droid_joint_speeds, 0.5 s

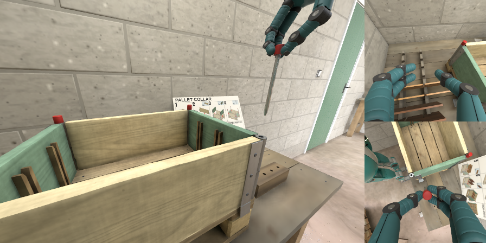R joints 59 122 -35 116 -46 80 -137, 322 -371 1150, 14 29 -95, 93 -37 3, 6, tips 0 -11 145, 12 12 147, -12 12 146. L joints 101 103 -91 134 -115 43 -36, 477 287 1081, 71 -19 -68, -27 -96 -1, 38, tips 0 28 145, 12 -27 146, -12 -27 146. Torso joints 481. Base. Head -31 17. Camera 188 -49 1082, 81 -50 -30, -52 -85 0

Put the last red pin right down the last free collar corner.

[0.16, -0.45, 0.33, 0.11, -0.04, 0.43, -0.27, 1.00, 0.000, 0.000, 0.000, 0.000, 0.000, 0.000, 0.000, 0.000, 0.000, 0.00, 0.00, 0.00, 0.00, 0.00, 0.00, 0.00, 0.70, 0.000, 0.000, 0.000, 0.000, 0.000, 0.000, 0.000, 0.000, 0.000, 0.000, 0.000, 0.000, 0.000, 0.00, 0.00]
